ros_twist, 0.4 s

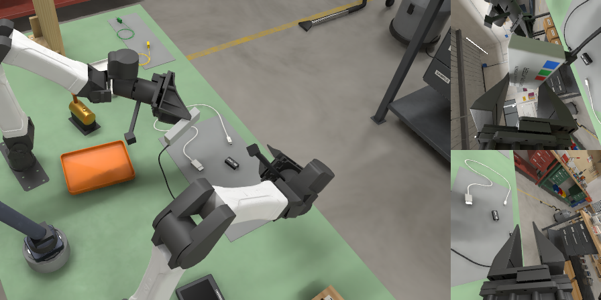R 528 -153 184, 49 78 -38, 68 -7 73, 26. L 407 15 217, 64 -76 -9, 27 34 -90, 56. Camera -55 -616 1035, 45 47 -76, 79 -61 9

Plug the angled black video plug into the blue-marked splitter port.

right_twist: {linear: {x: 0.014, y: -0.047, z: 0.018}, angular: {x: 0.00, y: -0.01, z: -0.10}}
right_gripper: {position: 0.075}
left_twist: {linear: {x: -0.137, y: 0.120, z: -0.139}, angular: {x: 0.80, y: 0.74, z: 0.46}}
left_gripper: {position: 0.046}
